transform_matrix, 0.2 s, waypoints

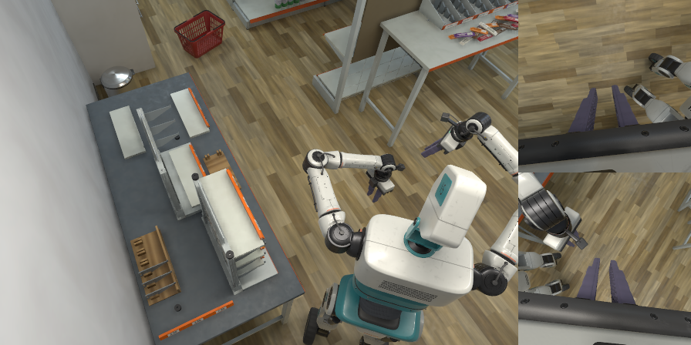R 522 -25 497, 13 32 -94, 92 -40 -1, 20. L 430 109 217, -2 -3 -100, -73 -68 4, 30. Base. Camera -512 345 1709, 51 17 -84, 30 -95 -1
right matrix: 0.376 0.917 0.131 0.522 0.860 -0.398 0.321 -0.025 0.346 -0.008 -0.938 0.497; gripper: 0.020
left matrix: 0.685 -0.728 -0.024 0.430 -0.728 -0.685 -0.029 0.109 0.005 0.037 -0.999 0.217; gripper: 0.030
base: 0.000 0.000 0.000

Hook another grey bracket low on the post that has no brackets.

right matrix: 0.376 0.917 0.130 0.522 0.860 -0.398 0.319 -0.026 0.345 -0.008 -0.939 0.497
left matrix: 0.685 -0.728 -0.024 0.430 -0.728 -0.685 -0.031 0.109 0.006 0.038 -0.999 0.216
base: -0.051 0.002 -0.059
